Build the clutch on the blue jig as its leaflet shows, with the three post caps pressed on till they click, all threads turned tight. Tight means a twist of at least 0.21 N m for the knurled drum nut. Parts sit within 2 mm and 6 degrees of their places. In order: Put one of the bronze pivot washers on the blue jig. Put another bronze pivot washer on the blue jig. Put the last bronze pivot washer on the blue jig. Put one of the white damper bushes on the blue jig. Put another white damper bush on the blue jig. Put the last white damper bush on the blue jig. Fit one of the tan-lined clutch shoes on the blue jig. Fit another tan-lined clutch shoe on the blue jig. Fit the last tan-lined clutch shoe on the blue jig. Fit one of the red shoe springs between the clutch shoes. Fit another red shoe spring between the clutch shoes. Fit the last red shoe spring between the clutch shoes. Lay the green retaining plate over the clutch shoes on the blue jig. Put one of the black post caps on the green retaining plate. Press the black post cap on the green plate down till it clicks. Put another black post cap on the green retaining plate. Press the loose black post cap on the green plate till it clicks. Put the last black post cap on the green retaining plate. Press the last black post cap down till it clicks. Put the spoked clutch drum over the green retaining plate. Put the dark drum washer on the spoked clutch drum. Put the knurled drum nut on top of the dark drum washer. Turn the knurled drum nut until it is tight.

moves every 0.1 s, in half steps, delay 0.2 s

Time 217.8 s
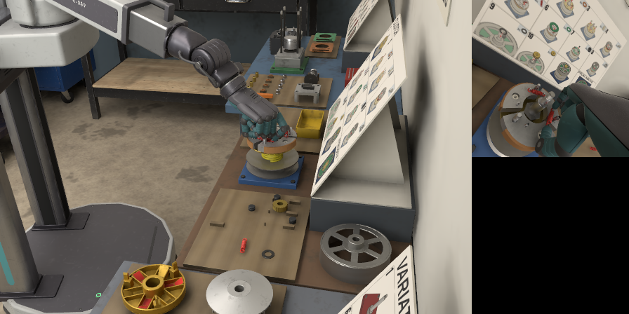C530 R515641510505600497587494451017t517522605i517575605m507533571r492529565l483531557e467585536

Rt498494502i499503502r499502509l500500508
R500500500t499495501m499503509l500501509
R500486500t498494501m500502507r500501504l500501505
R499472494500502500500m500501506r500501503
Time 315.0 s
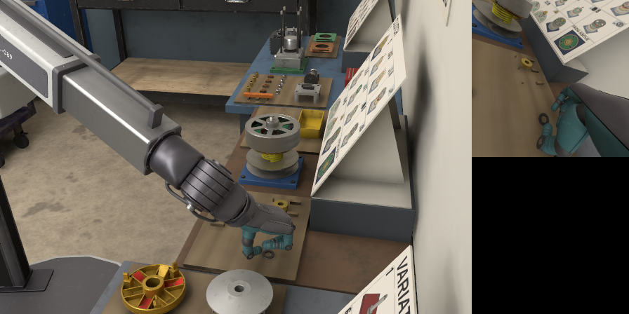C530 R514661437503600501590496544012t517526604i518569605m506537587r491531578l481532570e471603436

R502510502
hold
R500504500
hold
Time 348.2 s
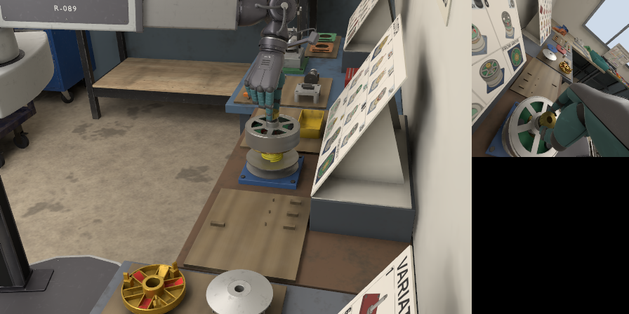C530 R520625517505600506447508415007t515528622i515567623m507532570r492529564l483531557e504569536

R500500498502546504500
hold
hold
R502500500500500500500t502517494i502483496
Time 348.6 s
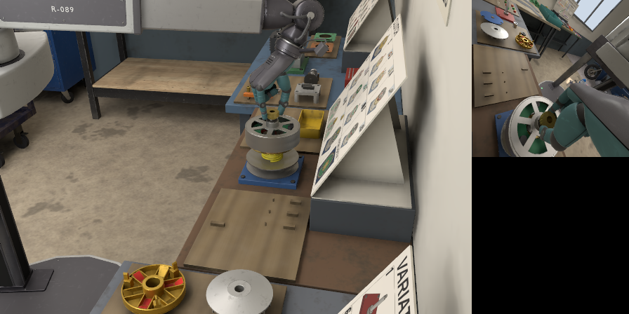C530 R520625517507600503408508461007t516528622i515567623m507532570r492529564l483531557e516569529

Rt501507498i501494499
Rt500499500i500501500r500500501
Rr500500501
Rt500499500r500500499
R500500498t500499500i500500499r500500499
Rt500497500i500502500
Rt500495500i500504500
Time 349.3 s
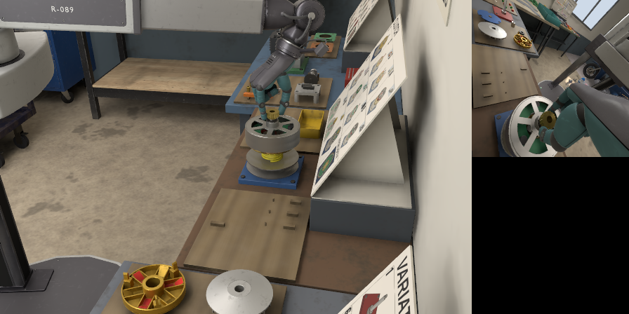C530 R520625517507600503408508462010t515526622i515569623m507532570r493529565l483531557e516570528

Rt500496500
Rt500497500m500501508r499501506l499501504
R502500498500496500500m500501506l499500505
R502500498500470500500m499503512l499501509
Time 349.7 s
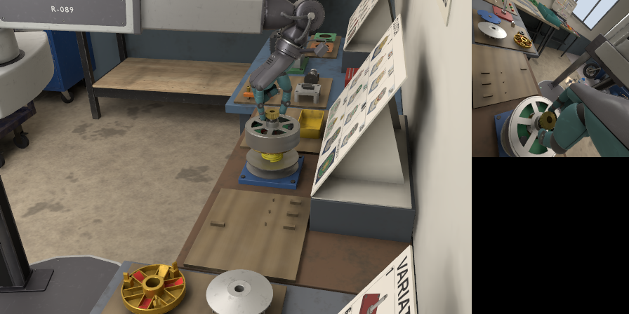C530 R520625517507600503408508462016t515522622i515573623m507532570r493529565l483531557e516570528

R502500500500438500500r499502508
R502500500500412500500r500501503
R502500500498396500500m500501503r500501503
R502498500498390498500i500501500m500501503r500501503l500501502
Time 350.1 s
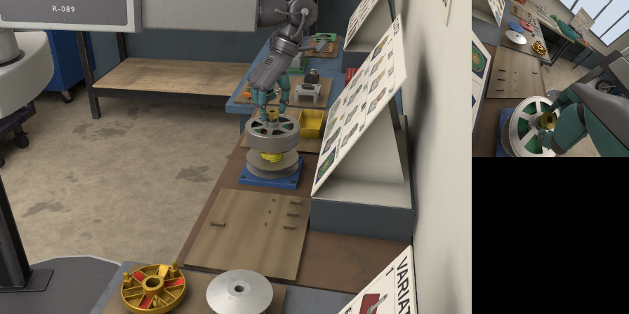C530 R520625517506600506424508435018t515521622i515573623m506535582r491530574l482532565e513569532

R504498500498388498500m500501503l500501502
R504498501498388498500l500500504
R502500502500388498500m500501502
R500500502500388498500
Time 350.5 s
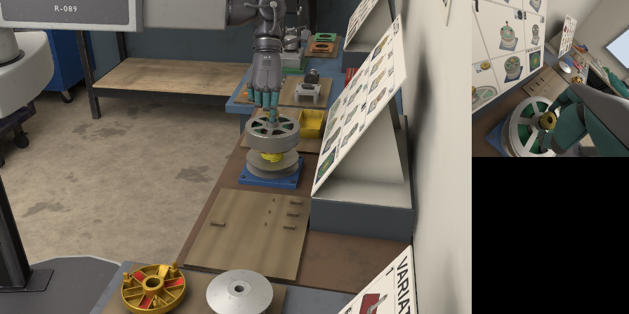C530 R521625517500600508486508401019t515521622i515574623m506536585r492531577l482532567e496569538

R500498502500388498500l500500501
R502498500500388496500
R502500500500390496500
R500500500500390498500
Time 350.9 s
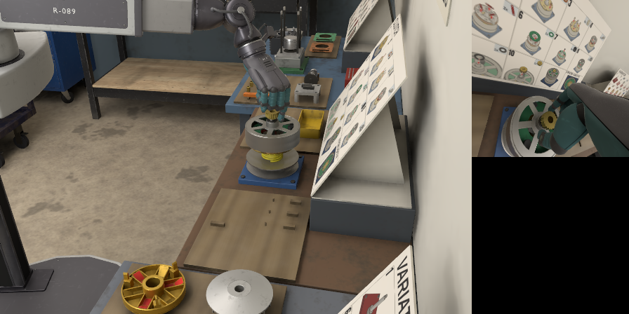C530 R521625518493600505573509432020t515521622i515575623m506537587r491532578l482532570e478569531

R500498498500390498500
R500498498502390498500
R500500498502388500500
R502500500502388500500
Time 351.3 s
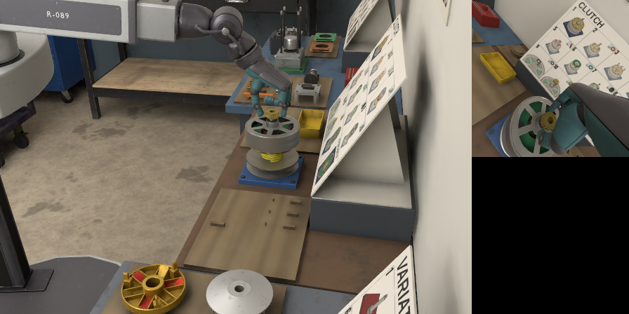C530 R520625518491600498599509509020t515521622i515575623m506537587r491532578l482532570e472569516

R502500500502388500500
R500500500502388500500
R500500498502388502500
R500498498500388502500
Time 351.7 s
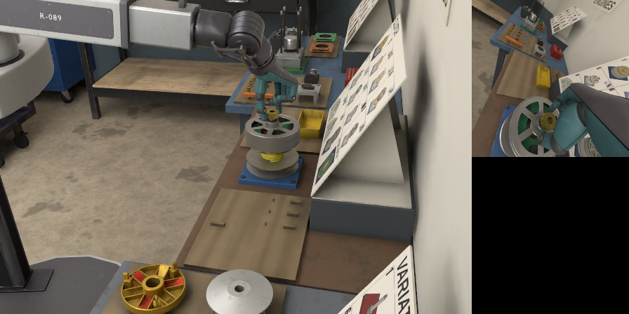C530 R520625518496600493559509580020t515521622i515575623m506537587r491532578l482532570e482569502

R500498498500394502500
R502498498500432502500
R502498500500474502500
hold
